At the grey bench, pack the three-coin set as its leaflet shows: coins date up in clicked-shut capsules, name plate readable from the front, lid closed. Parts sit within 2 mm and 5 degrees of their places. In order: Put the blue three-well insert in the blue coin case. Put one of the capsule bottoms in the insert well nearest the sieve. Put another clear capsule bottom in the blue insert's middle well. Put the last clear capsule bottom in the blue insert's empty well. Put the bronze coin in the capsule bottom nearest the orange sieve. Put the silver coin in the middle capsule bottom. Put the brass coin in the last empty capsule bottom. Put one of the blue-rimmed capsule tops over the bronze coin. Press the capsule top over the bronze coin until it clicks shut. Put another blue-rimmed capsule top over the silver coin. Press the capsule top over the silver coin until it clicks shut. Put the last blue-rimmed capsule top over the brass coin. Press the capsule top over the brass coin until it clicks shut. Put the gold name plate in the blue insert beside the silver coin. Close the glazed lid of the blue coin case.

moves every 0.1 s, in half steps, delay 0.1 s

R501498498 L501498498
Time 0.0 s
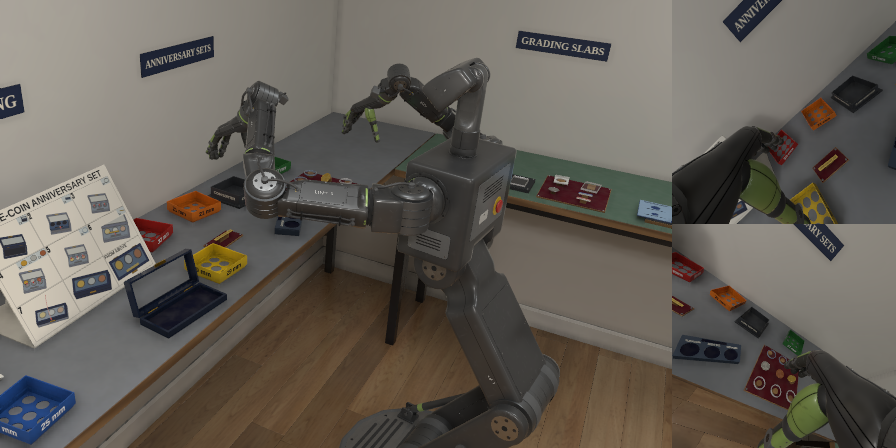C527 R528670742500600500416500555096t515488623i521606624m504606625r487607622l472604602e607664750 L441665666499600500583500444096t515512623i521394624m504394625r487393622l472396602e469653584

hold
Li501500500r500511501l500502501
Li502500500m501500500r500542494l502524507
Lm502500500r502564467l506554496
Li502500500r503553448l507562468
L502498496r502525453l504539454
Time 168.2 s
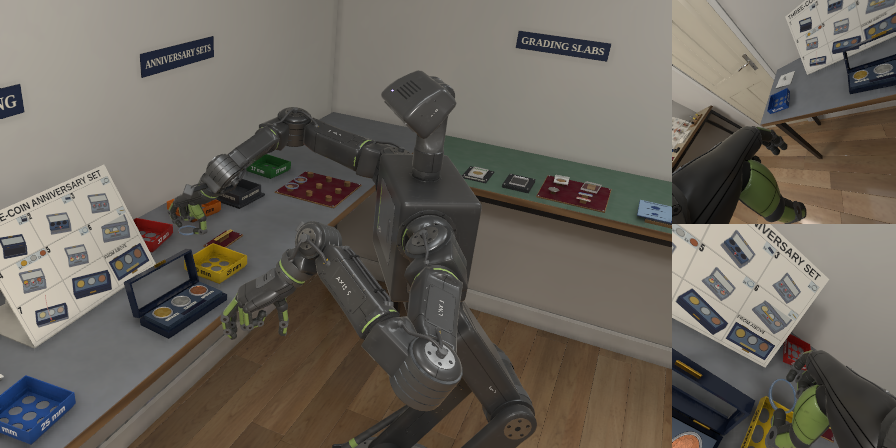C527 R417705628499600501415499552026t516519607i517575608m507545563r490542556l478542552e479646680 L474687506500600500599500510077t515499625i524407625m506407625r490460566l478461560e544664452

R572530435500528500500
R569536427498534499500
R556542425498536499500e463514411
R531556431498532499500e467512407
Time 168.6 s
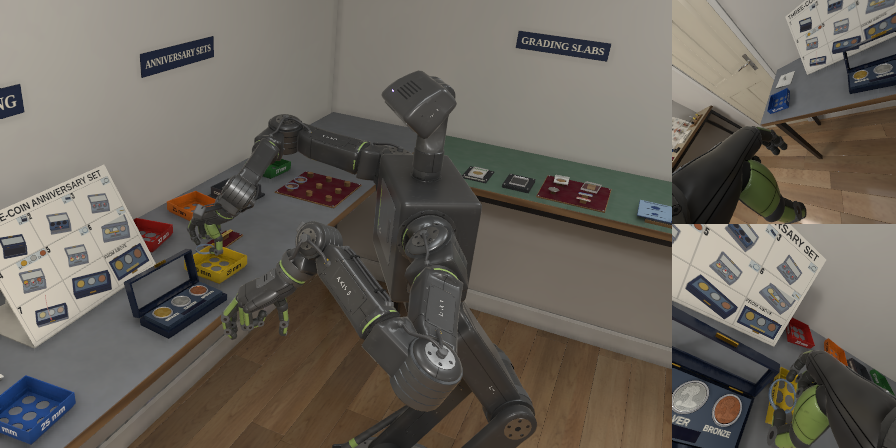C527 R431711614499600500426499567026t516519607i517575608m507545563r490542556l478542552e473649670 L474687506500600500599500510077t515499625i524407625m506407625r490460566l478461560e544664452

R508564442498524499500
R489558472498514499500
R481546502
R482526514
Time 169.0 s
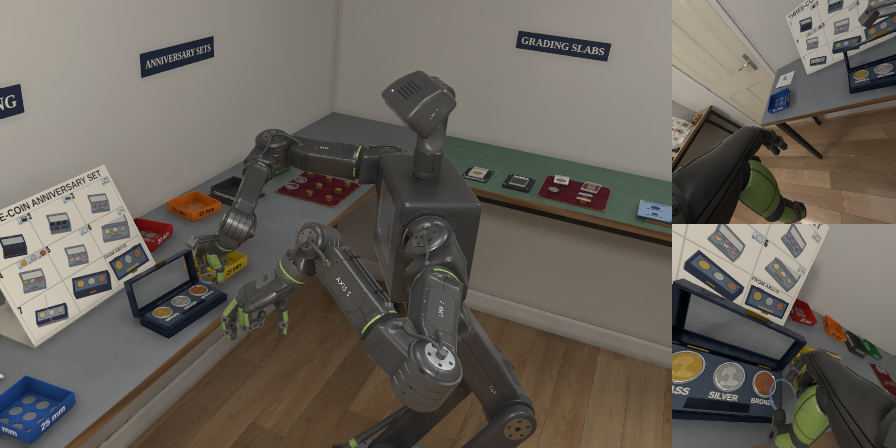C527 R434724602500600500439500579026t516519607i517575608m507545563r490542556l478542552e468654654 L474687505500600500599500510077t515499625i524407625m506407625r490460566l478461560e544664452

R490514511
R495504506
hold
R502498501
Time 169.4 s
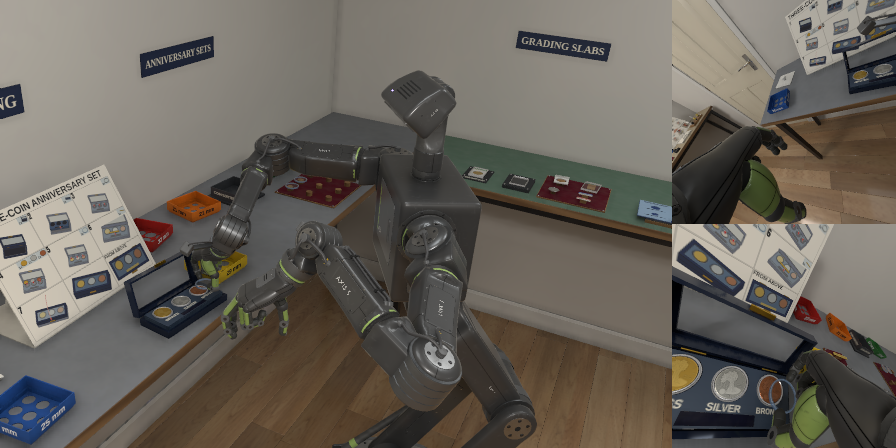C527 R431728604500600500439500580026t516519607i517575608m507545563r490542556l478542552e468656654 L474687506500600500599500510077t515499625i524407625m506407625r490460566l478461560e544664452

hold
hold
hold
hold
R489506499500502500500
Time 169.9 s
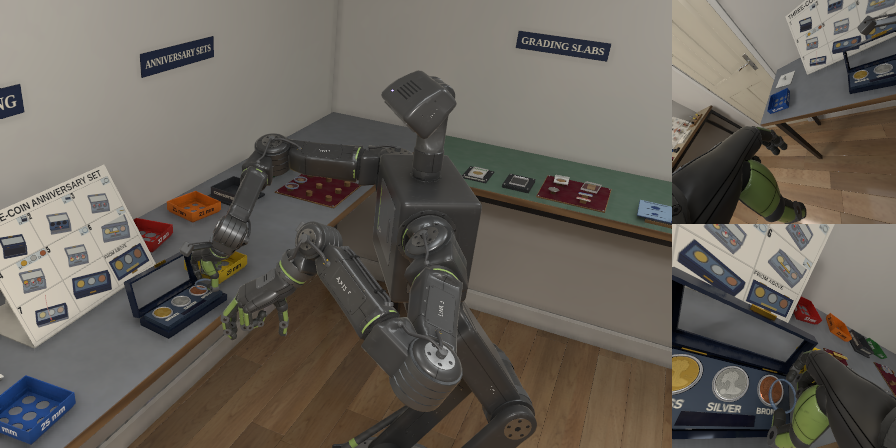C527 R431728604500600500439500579026t516519607i517575608m507545563r490542556l478542552e468656654 L474687505500600500599500510077t515499625i524407625m506407626r490460566l478461560e544664452

R478514496
R482514496500502500500
R492510498
R499506502
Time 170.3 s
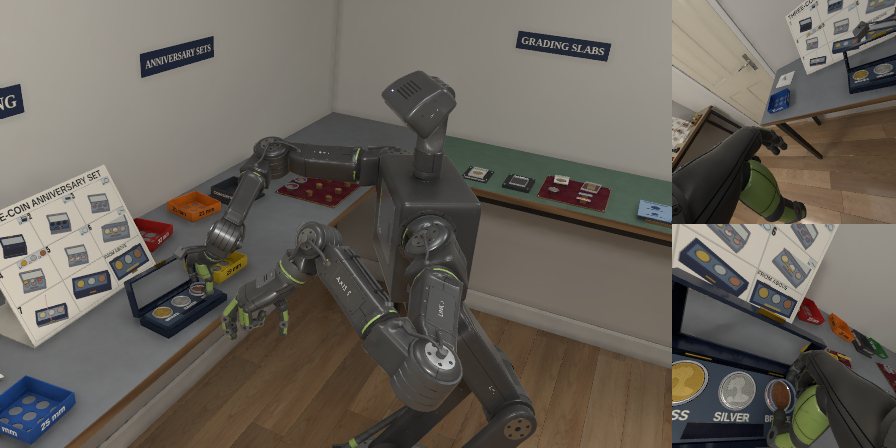C527 R428731603500600500440500580026t516519607i517575608m507545563r490542556l478542552e467658651 L474687505500600500599500510077t515499625i524407625m506407626r490460566l478461560e544664452

R501504503
R501502503
hold
hold
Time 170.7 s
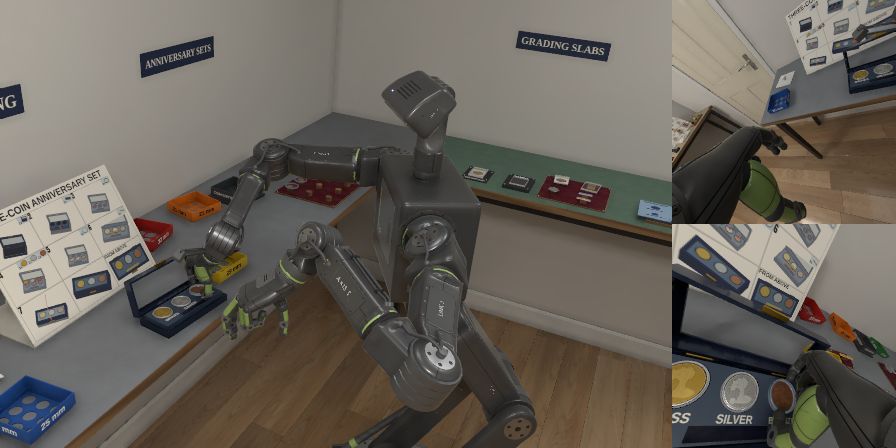C527 R427732603500600500440500580026t516519607i517575608m507545563r490542556l478542552e467658651 L474687506500600500599500510077t515499625i524407625m506407625r490460566l478461560e544664452

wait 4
Rt500502499i500498499
Rt500499500i500499500
Rt499498500i500502500
Rt499498501i500503500
hold
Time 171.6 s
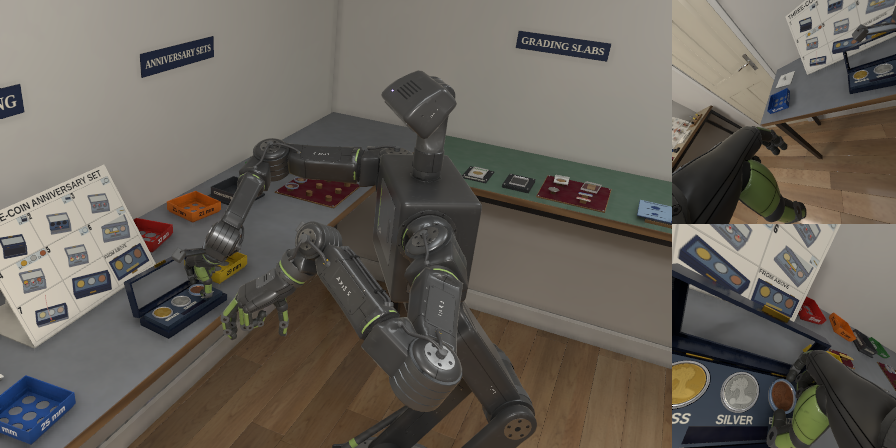C527 R427732603500600500440500580027t516518607i516575607m507545563r490542556l478542552e467658651 L474687506500600500599500510077t515499625i524407625m506407625r490460566l478461560e544664452

Rm500500502r500499501l500499501
R502494501t501499500m500499506r500500503l500498503
R502486501r500499504l500499503
R502482501t501506499i500495500m500499510r500499509l501498507
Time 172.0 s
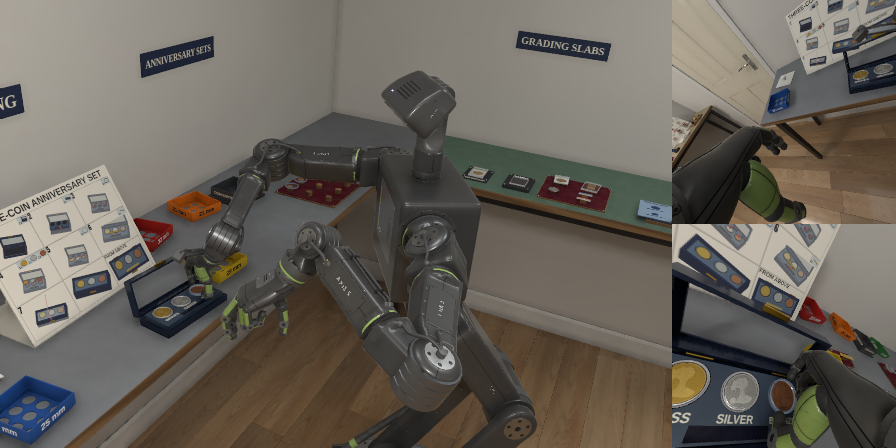C527 R427732603500600500440500580030t516517607i516578607m507544565r490541558l478541553e467658651 L474687505500600500599500510077t515499625i524407625m506407625r490460566l478461560e544664452

Rr500499507
R503496504i500495500
Ri500495500
Ri500495500
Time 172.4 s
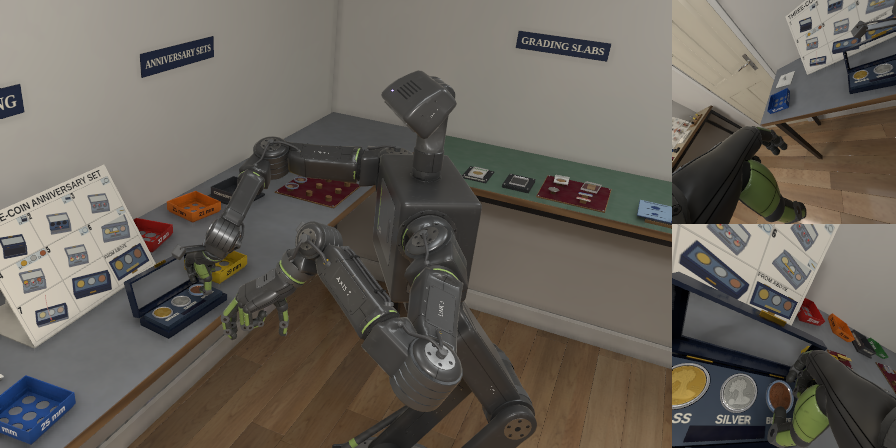C527 R427730603500600500440500580022t517522607i516574607m507543574r490540566l479539559e467657651 L474687505500600500599500510077t515499625i524407625m506407625r490460566l478461560e544664452

Rt500499500
Ri500498499m500500499r500500499
Rt500503500i500499500r501500500
Rt500502500i500498500r500500499
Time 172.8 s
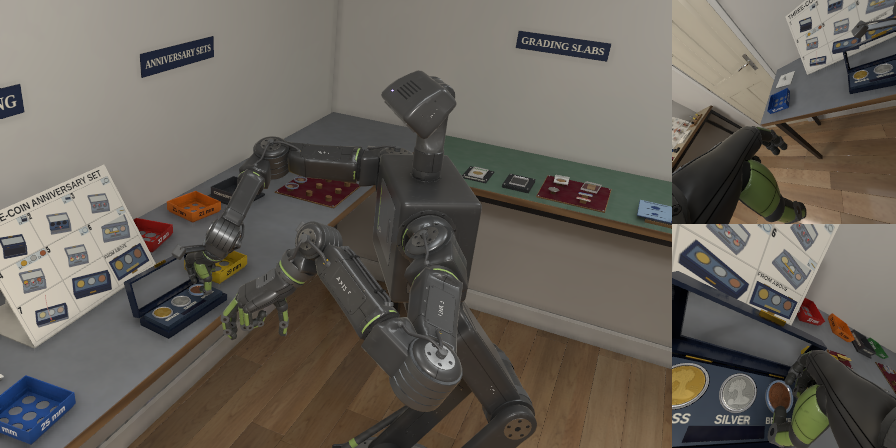C527 R427730603500600500440500580019t517522606i517569607m507543574r490540566l479539560e467657651 L474687505500600500599500510077t515499625i524407625m506407625r490460566l478461560e544664452

Rt500504499i500496499m500500497r500500498l500501498
Rt500500499i500499500m500500501r499500500l500501500
Rt501501500i500502500r500500501
Rl500500501
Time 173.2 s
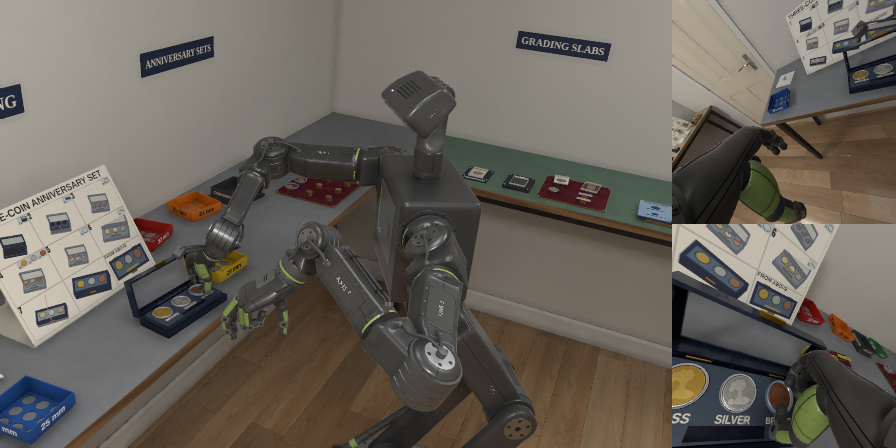C527 R427730603500600500440500580015t517525606i517566607m507543573r490540565l479539559e467657651 L474687505500600500599500510077t515499625i524407625m506407625r490460566l478461560e544664452

hold
hold
R501504503
R503510504
R503518504
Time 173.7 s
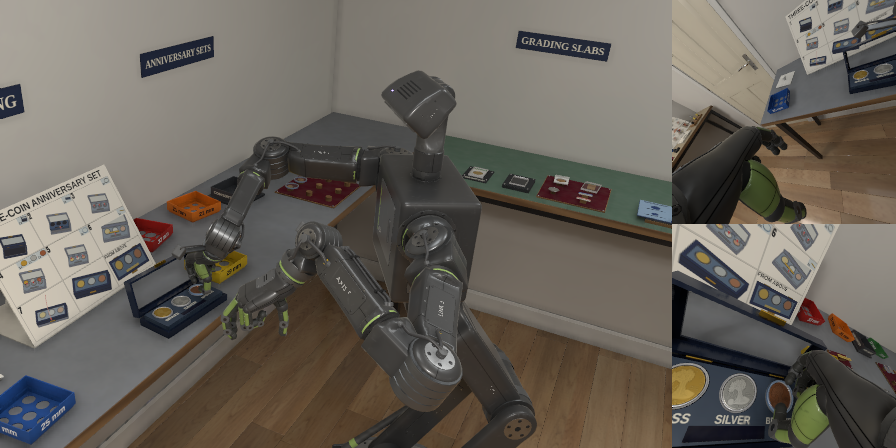C527 R427731603500600500440500580016t517526606i517569607m506543575r490540566l478539559e467658651 L474687505500600500599500510077t515499625i524407625m506407625r490460566l478461560e544664452

R501522503
R501528503i500500501
R503536504t500500501
R503544504t500504500i500497501m500500498r500500499l501500499
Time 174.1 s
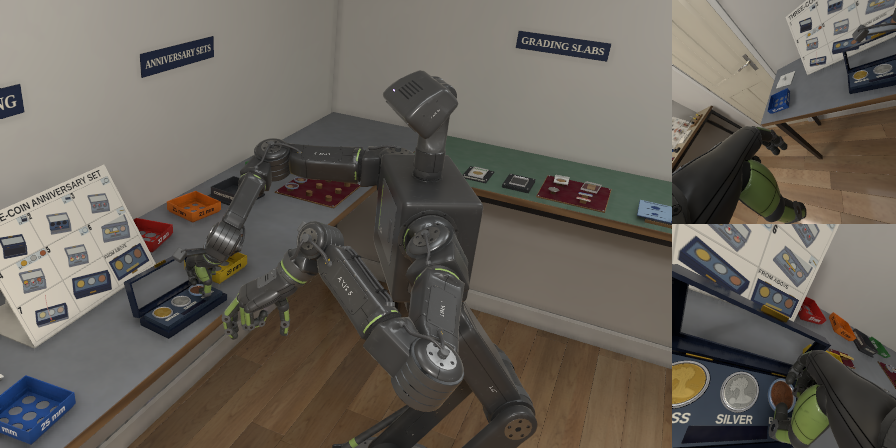C527 R427732603499600499440500580015t517526605i517569606m506543575r490540566l478539559e467659651 L474687505500600500599500510077t515499625i524407625m506407626r490460566l478461560e544664452

R502550505t501507499i501493499m500500497r500500497l501500497
R502550505t502512498i502488497
R501550507t503516497i502484496m500500497r500500497
Rm500500497r500500497l500500498
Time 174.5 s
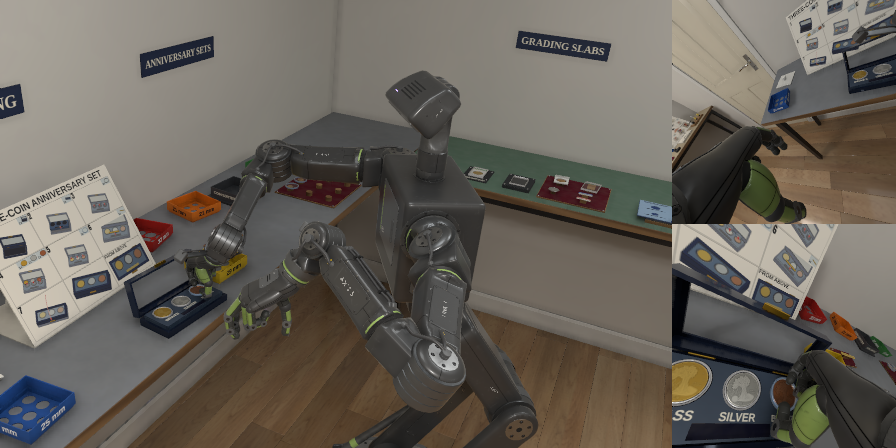C527 R428733602498600499440499580013t515528602i518567603m507543572r490540563l479539557e467660650 L475687505500600500599500510077t515499625i524407625m506407626r490460566l478461560e544664452

Rt504512501i501493501m500500497l501500498
Rt504508503i500498503m500500497r500500497l501501498
Rt502499505i499502505m500500497r500500497l500501498
R503544508t501495505i498505505m500500497l500500498
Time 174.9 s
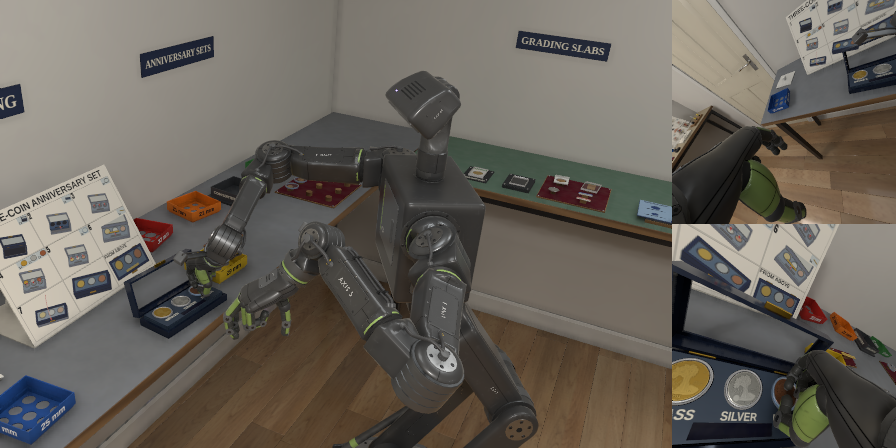C527 R427734602497600500440499580000t516537600i519558601m507543568r490540561l479540555e467660650 L475687505500600500599500510077t515499625i524407625m506407626r490460566l478461560e543665452

Rt500492506i498507506m500500497r500501497l500500498
R504534506t500492506i498509506l500501498
R504520506t501491506m500501499r499502499l500501499
R505502504t500491506i498510506m500501501r499501501l500500501
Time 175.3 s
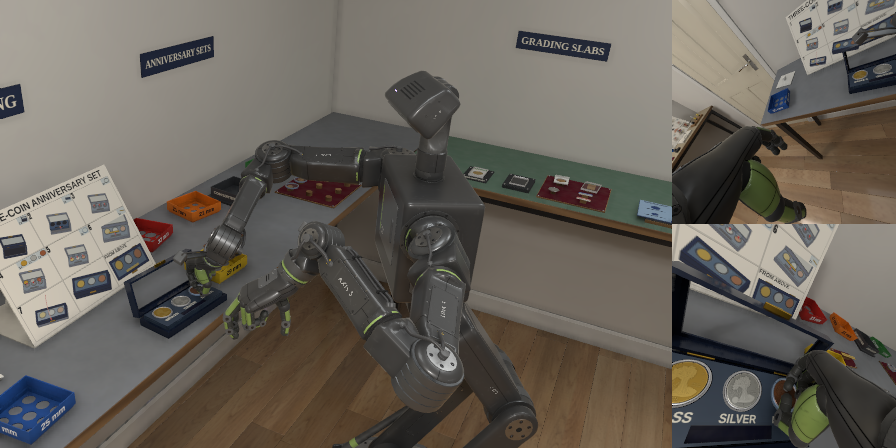C527 R427734603498600500440499580000t517537600i519557601m507543565r490541557l479540552e467660650 L475687505500600500599500510077t515499625i524407625m506407625r490460566l478461560e543665452

R505482503t500491506m500500502r500500502l500499502
R512466499t500493504m500500503r500500503l500499503
R522456491i499503501m500500503
R528444493500494500500t500497501i500503501m500500503r500500502
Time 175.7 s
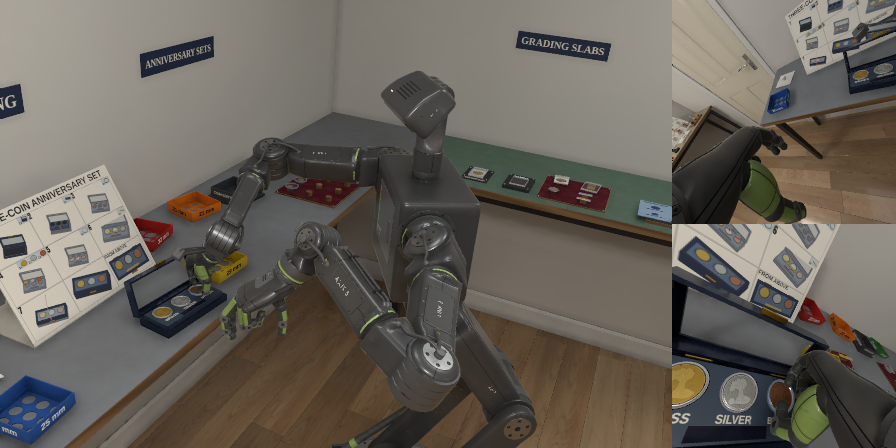C527 R427730603500600500440500580012t517528606i518566607m507544567r490541559l478540554e467657651 L473687506500600500599500510077t515499625i524407625m506407626r490460566l478461560e544664452

R522430506500488500500t499492502i499507502m500500504r500500502l501499502
R502428523500480500500t498488503i498512503m500500505r500501503l501499503
R485440535500472500500t498488502i498511502m500500505r500501503l501499503
R469454541500470500500r500500502l500500502
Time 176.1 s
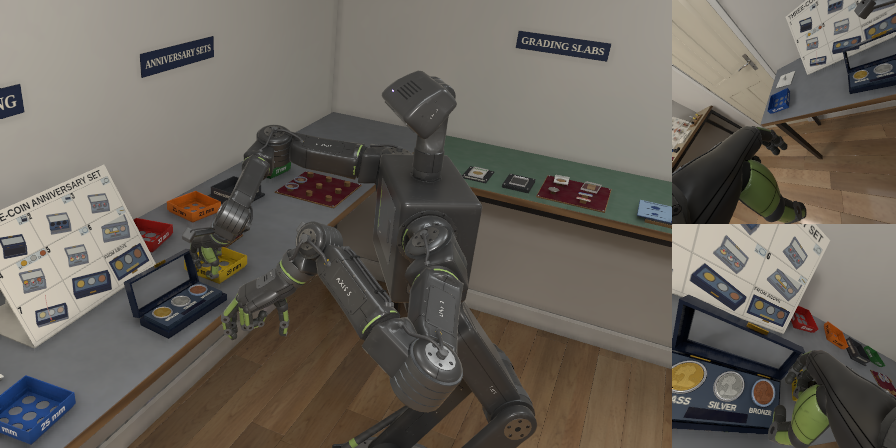C527 R431719603500600500435500576019t517523608i517571608m507544570r490541561l479539556e469649656 L474687505500600500599500510077t515499625i524407625m506407625r490460566l478461560e544664452

R460464541500468500500r500500502l500500502
R456468541502470501500r500499501
R453468542502474501500r500499501
R458472537500482500500r500499501
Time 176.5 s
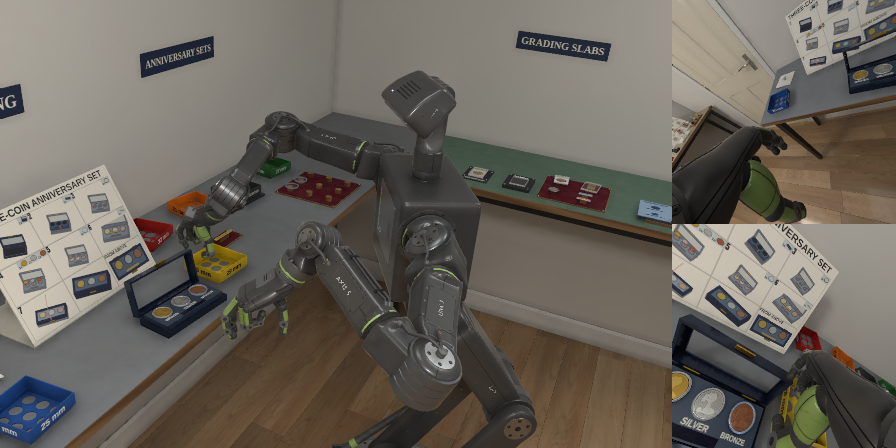C527 R423709612500600500418500558033t515513609i515580610m507544574r490542565l479539559e473644667 L474687506500600500599500510077t515499625i524407625m506407625r490460566l478461560e544664452

R468480529
R483486516499496502500r500499501
hold
R501498503
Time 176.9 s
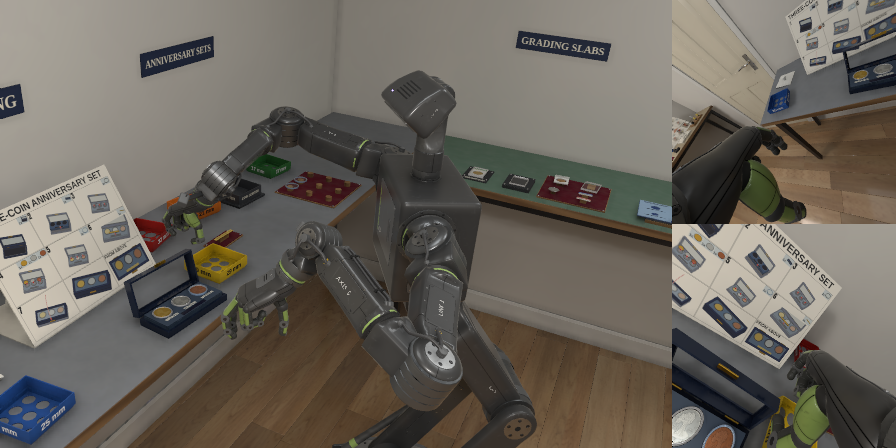C527 R415704618500600500414500550034t515513609i515580610m507544574r490541566l479539560e475643672 L474687506500600500599500510077t515499625i524407625m506407625r490460566l478461560e544664452

hold
hold
hold
B500499499
B500495493
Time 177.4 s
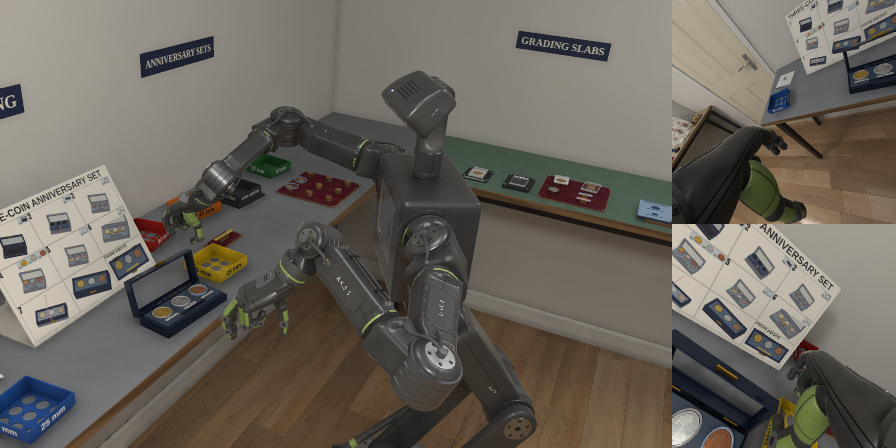C527 R415704618499600500413499550034t515513609i515580610m507544574r490540566l479539560e475643672 L474687506500600500599500510077t515499625i524407625m506407626r490460566l478461560e544664452

B501487482
B502477469
B502468457
B502460446
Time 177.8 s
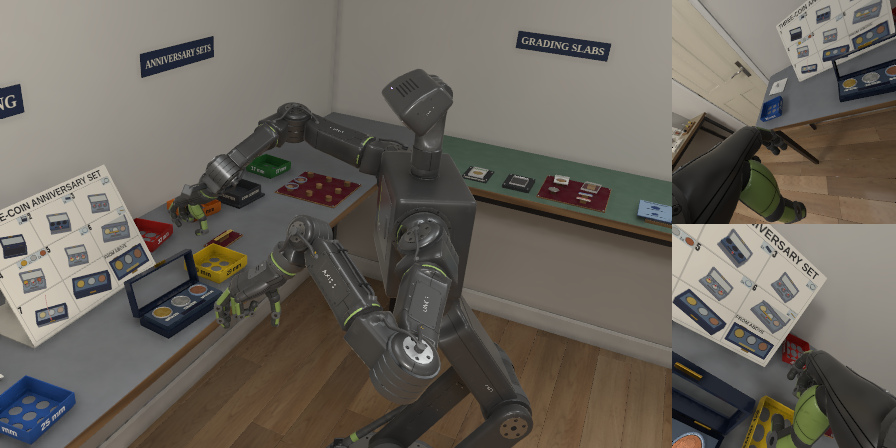C527 R417704633499600501417499556034t515513609i515580610m507544574r490540566l479539560e478643681 L468687517500600500600500504077t515499625i524407625m506407625r490460566l478461560e536664458

B502454438
B501449431
B501446426
B501444422
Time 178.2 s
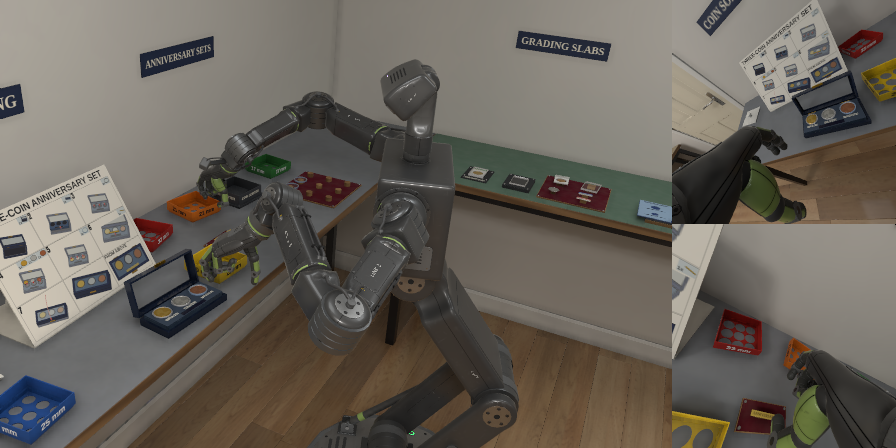C527 R426705681500600500429499570034t515513609i515580610m507544574r490540566l479539560e495643714 L454687557500600500599500485077t515499625i524407625m506407625r490460566l478461560e512664483

R504496500 B501444422
B501444423
B501446426
B502450431
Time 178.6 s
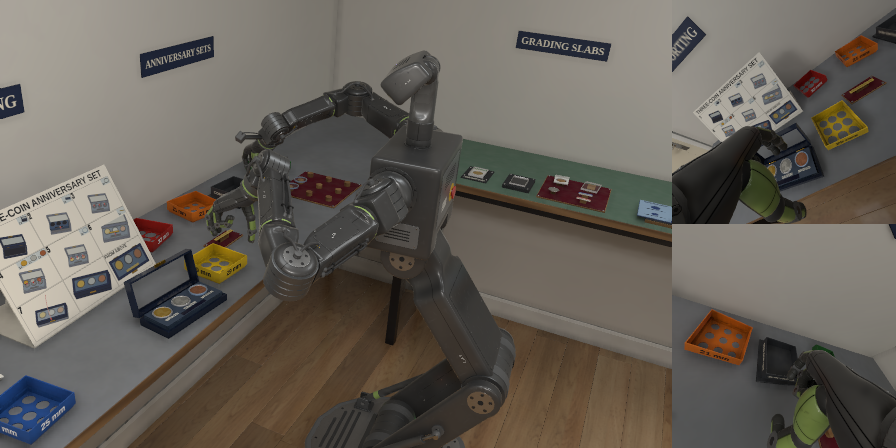C527 R450704733500600500447499585034t515513609i515580610m507544574r490540566l479539560e524643749 L449687607500600500593500462077t515499625i524407625m506407625r490460566l478461560e488664521

B502455438
B502462448
B501469458
B501478470
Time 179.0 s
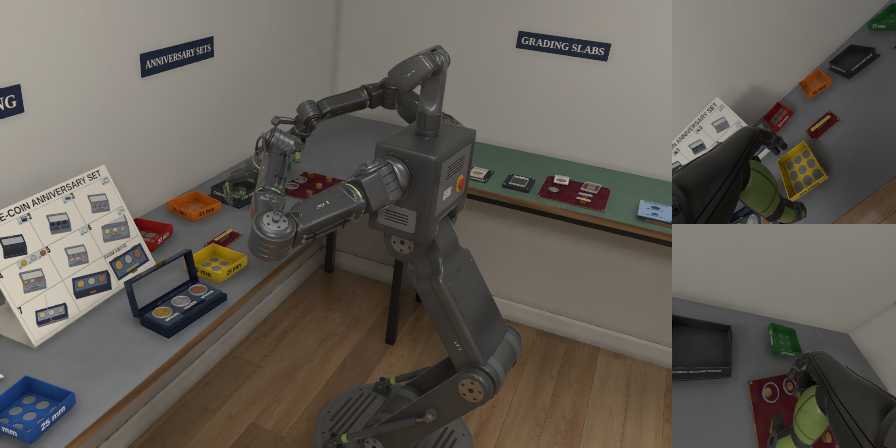C527 R476705769499600500463500593034t515513609i515580610m507544574r490540566l479539560e553643773 L453687645500600499585500447077t515499625i524407625m506407625r490460566l478461560e476664555

B501487482
hold
hold
hold
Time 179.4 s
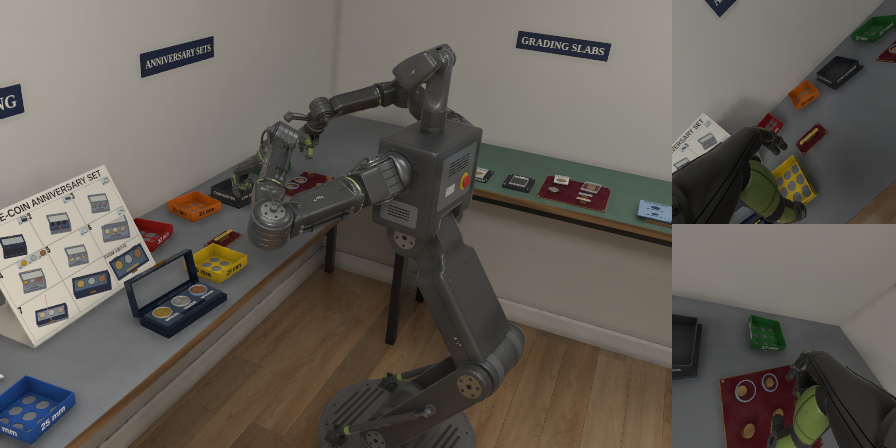C527 R483704777499600500467499594034t515513609i515580610m507544574r490540566l479539560e564643779 L455687654500600499582500443077t515499625i524407625m506407625r490460566l478461560e473664567

hold
hold
hold
hold
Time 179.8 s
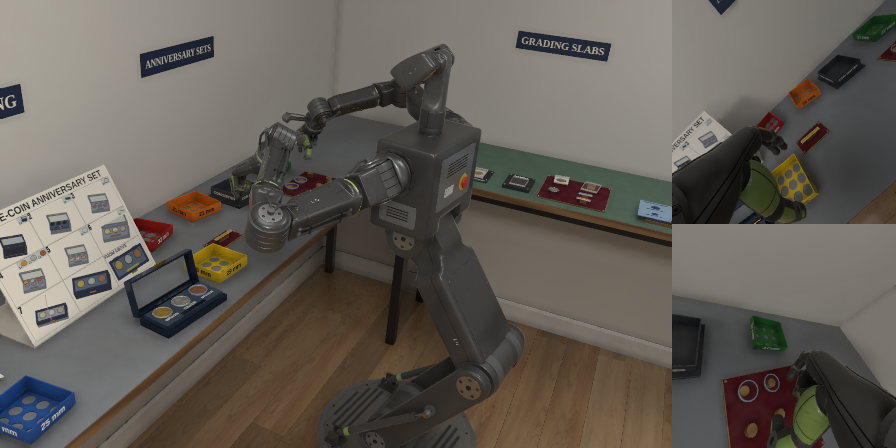C527 R483704777500600501467499594034t515513609i515580610m507544574r490540566l479539560e563643779 L454687653500600500582500443077t515499625i524407625m506407626r490460566l478461560e473664567

hold
hold
R501514516500494500500
R499530535500488500500
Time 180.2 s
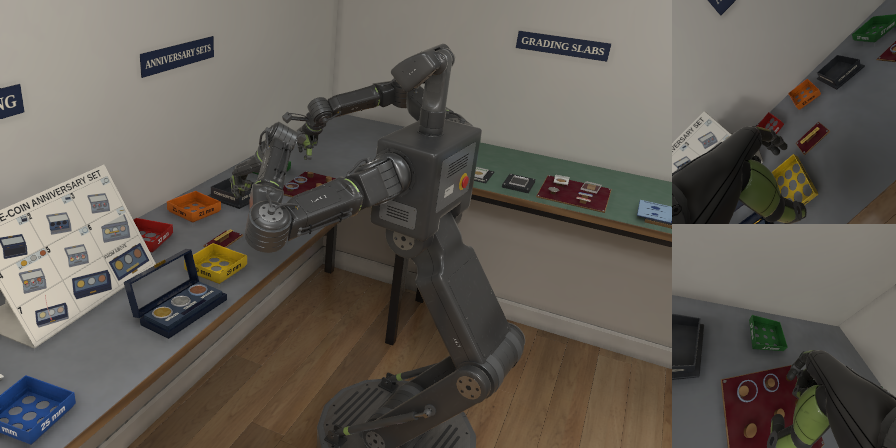C527 R483705777500600501466499594034t515513609i515580610m507544574r490540566l479539560e563643779 L454687654500600500582500443077t515499625i524407625m506407626r490460566l478461560e473664567

R500542547500480500500
R499542548502472501500
R500540547502468501500
R499540544502466501500
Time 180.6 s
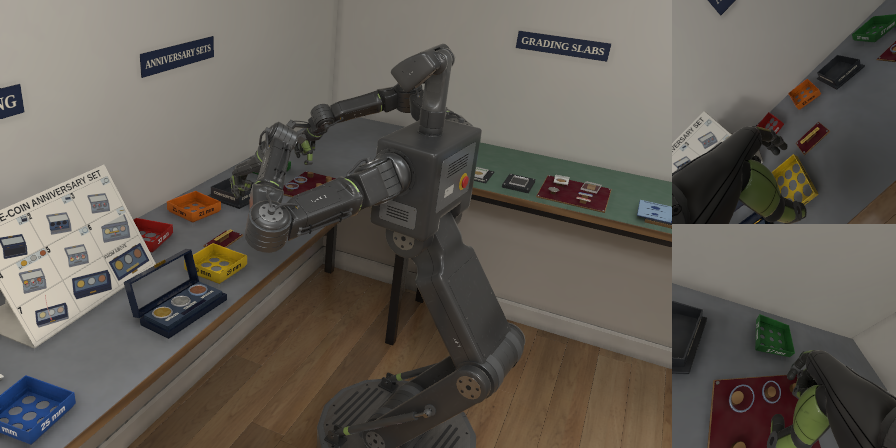C527 R482714786500600501451499587034t515513609i515580610m507544574r490540566l479539560e567647782 L454687654500600500582500443077t515499625i524407625m506407626r490460566l478461560e473664567

R500544542499468502500
R499552539499472502500
R500548527502484501500
R499540511502492501500
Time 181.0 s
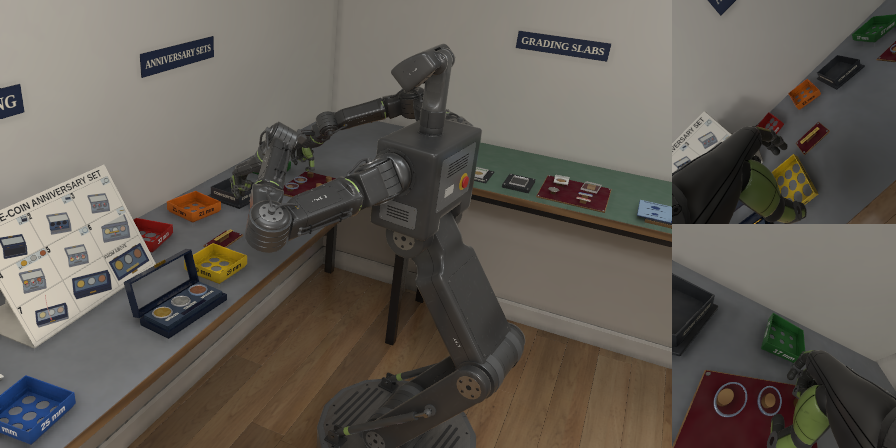C527 R481724795499600501433499574034t515513609i515580610m507544574r490540566l479539560e572653784 L454687654500600500582500443077t515499625i524407625m506407626r490460566l478461560e473664567

R500526500
R503516499
hold
R503500499
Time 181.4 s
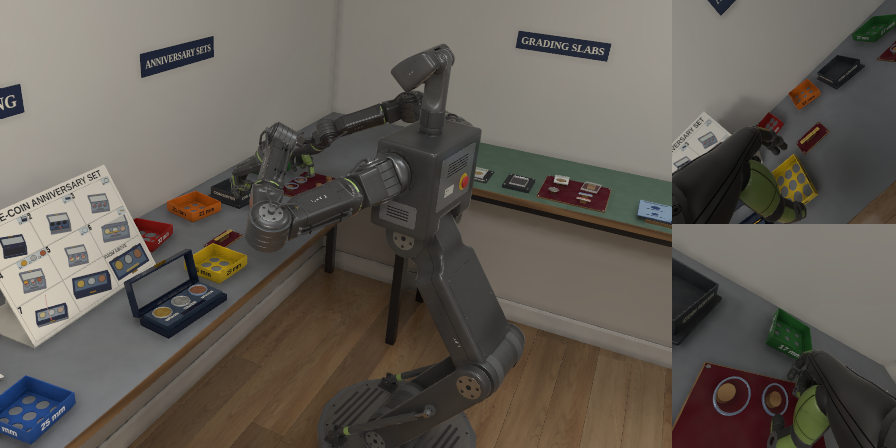C527 R481730796499600501432499573034t515513609i515580610m507544574r490540566l479539560e572656784 L454687654500600500582500443077t515499625i524407625m506407625r490460566l478461560e473664567

hold
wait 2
R503510499500502500500
R503520499
R502522501
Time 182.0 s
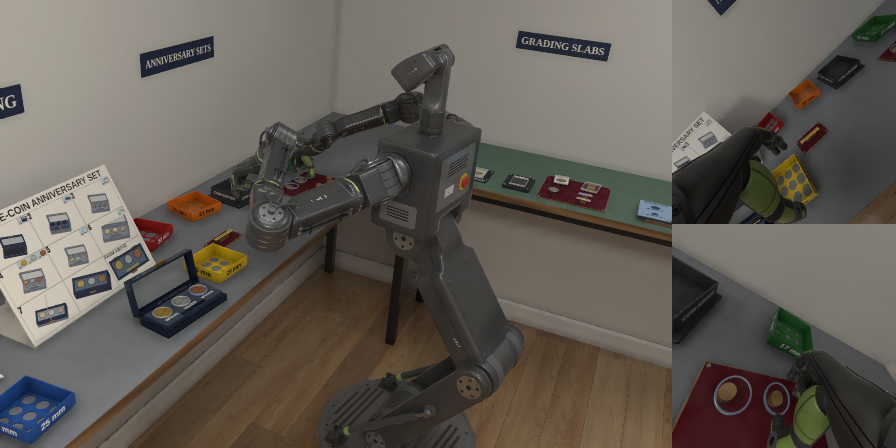C527 R481731795499600501432499574034t515513609i515580610m507544574r490540566l479539560e571657783 L454687654500600500582500443077t515499625i524407625m506407626r490460566l478461560e473664567

R502516501
R503510499
R503504499
hold
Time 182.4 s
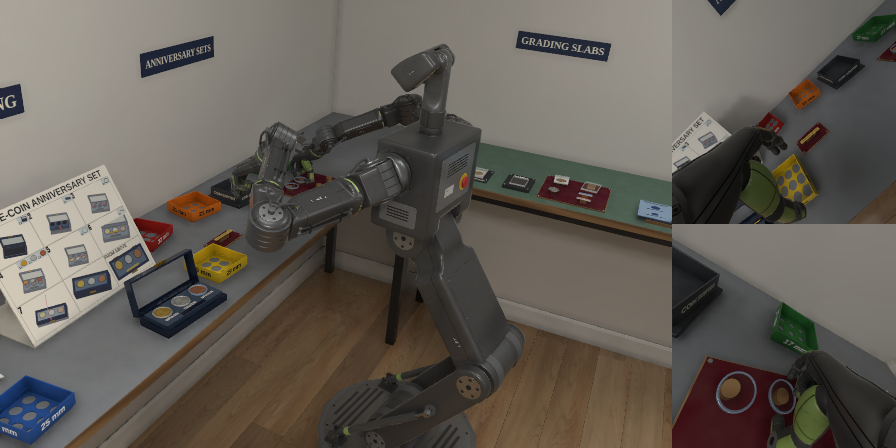C527 R481735796499600501432499574034t515513609i515580610m507544574r490540566l479539560e571659783 L454687654500600500582500443077t515499625i524407625m506407626r490460566l478461560e473664567

hold
Rt501505498i501494498
Ri501490498
Rt501505498i501496498
Rt501503499i501495499
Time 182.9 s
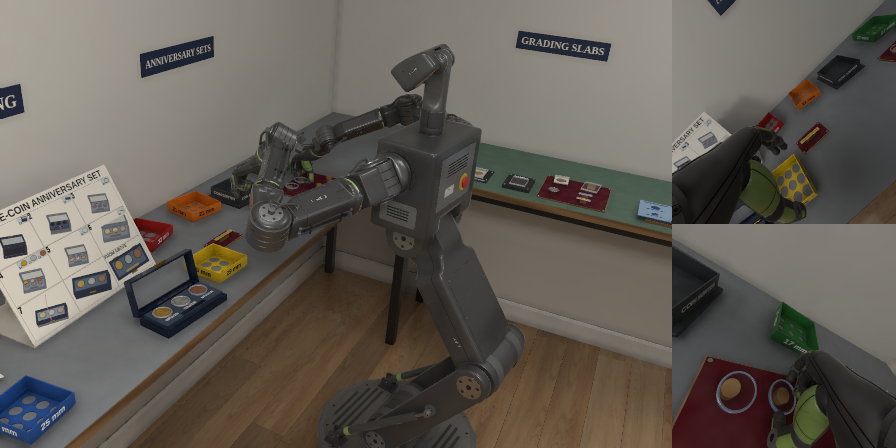C527 R481735796499600501432499574027t516517607i516574608m507544574r490540566l479539560e570659783 L454687654500600500582500443077t515499625i524407625m506407625r490460566l478461560e473664567

Rt500501500i500498499m500500499
Rt500502500i501495498m500500497r500500497l500501498
Rt500503500i501495498l501500497
Rt500505498i501493498m500500497r500500497
